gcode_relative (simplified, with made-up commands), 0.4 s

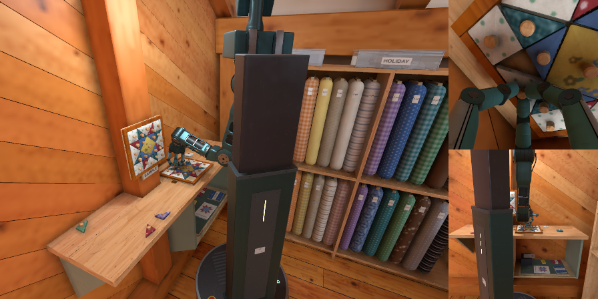R 384 301 33, 16 19 -97, -97 18 -13, 11, tips 0 -16 152, 10 6 150, -12 7 152. Base. Camera -746 324 635, 87 -25 -42, -27 -96 1

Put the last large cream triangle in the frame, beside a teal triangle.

G91 G1 X0.4 Y-0.3 Z14.6 A0.0 B0.0 C0.2 S25.8
M100 (thumb) 0.0 -8.2 0.3
M100 (index) 8.2 4.9 1.9
M100 (middle) -8.0 5.2 0.5
